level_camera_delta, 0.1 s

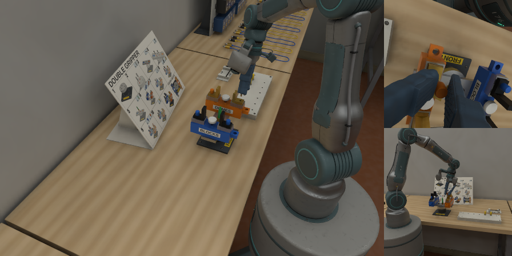R 199 632 904, -10 96 -25, -38 -27 -89, 14. Base. Camera 1695, 2 67 74, 100 -3 0

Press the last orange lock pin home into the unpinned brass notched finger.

R500509500500500500495 B500500500
